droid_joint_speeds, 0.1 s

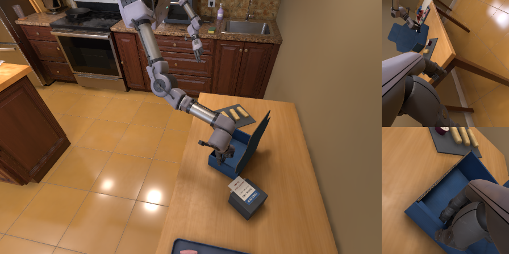R joints 21 31 51 56 -74 -99, 449 -508 74, 3 -22 -97, 32 92 -20, 5, tips 15 32 125, 21 54 126, 5 52 123, -12 43 56, -28 40 50. L joints -53 77 103 144 -27 -144, 216 433 135, 38 -1 -93, -10 99 -5, 96, tips 15 12 123, 26 -105 124, 5 -106 125, -11 -40 67, -27 -36 61. Torso joints 746. Base. Camera 397 -1073 858, -12 70 -71, 99 16 0

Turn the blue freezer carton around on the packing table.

[-0.01, 0.00, 0.02, 0.00, -0.01, 0.02, 0.95, 0.000, -0.041, 0.010, 0.000, 0.026, 0.006, 0.000, 0.015, 0.005, 0.000, 0.000, 0.000, 0.000, 0.000, 0.000, 0.34, 0.13, -0.04, -0.39, -0.40, 0.39, 0.08, 0.000, -0.033, 0.001, -0.005, 0.033, 0.001, 0.000, 0.038, 0.000, 0.000, 0.000, 0.000, 0.000, 0.000, 0.000, 0.000, 0.000, 0.000, 0.00]
